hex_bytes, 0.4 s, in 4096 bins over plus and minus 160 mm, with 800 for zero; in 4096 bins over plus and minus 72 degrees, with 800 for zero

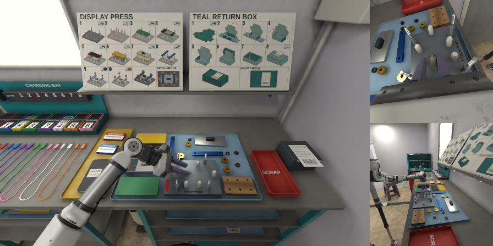R -3 515 356, 83 56 0, 0 0 -100, 27. Base. Head 0 38. Camera 562, 0 62 79, 100 0 0

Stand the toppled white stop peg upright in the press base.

78C80F8417F5804809C19800800800800800
